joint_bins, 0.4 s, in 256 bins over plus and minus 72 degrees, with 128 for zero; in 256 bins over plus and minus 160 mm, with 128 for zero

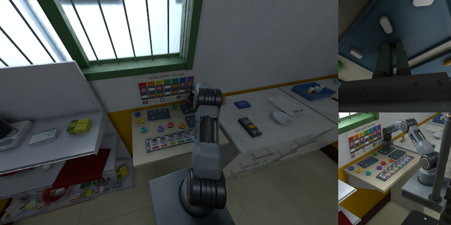R joints 24 50 72 0 58 9, 580 -228 19, 0 0 -100, -54 -84 0, 10. Torso joints 480. Base. Camera 17 142 649, 66 -21 -72, -30 -95 0

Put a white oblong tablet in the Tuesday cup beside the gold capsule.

128 127 128 128 129 128 18 128 128 128 128
